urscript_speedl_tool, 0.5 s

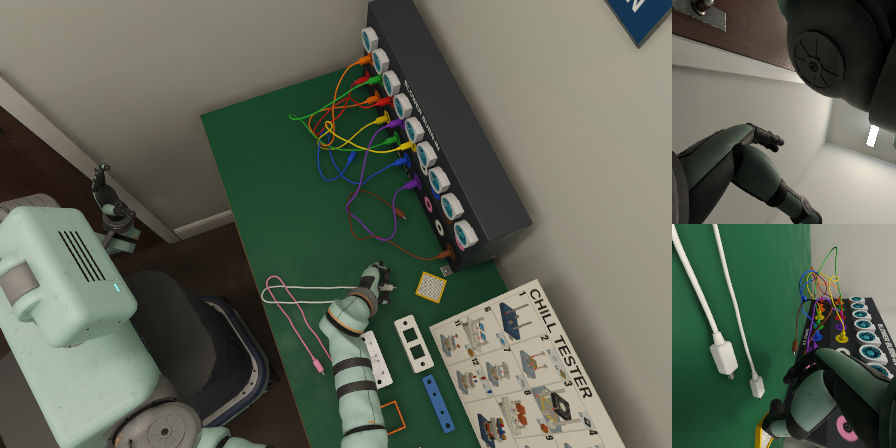R 115 1038 200, 64 77 1, -2 0 100, 14, tips 14 20 91, 14 58 92, 5 36 62. L -433 874 353, 68 -72 -13, 45 55 -70, 81, tips 13 10 103, 18 -89 104, 3 -90 105. Base. Camera 1875, 0 95 31, 100 0 0

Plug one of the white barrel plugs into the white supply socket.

speedl(in_tool([0.044, 0.000, 0.048, 0.02, 0.00, 0.02]), a=5) # right
rq_move(210) # right
set_thumb([0.000, 0.000, 0.000]) # right
set_index([0.000, 0.000, 0.000]) # right
set_middle([0.000, 0.000, 0.000]) # right
speedl(in_tool([-0.001, 0.000, 0.000, 0.00, 0.00, 0.00]), a=5) # left
rq_move(0) # left
set_thumb([0.000, 0.000, 0.000]) # left
set_index([0.000, 0.000, 0.000]) # left
set_middle([0.000, 0.000, 0.000]) # left
set_base([0.000, 0.000, 0.000])
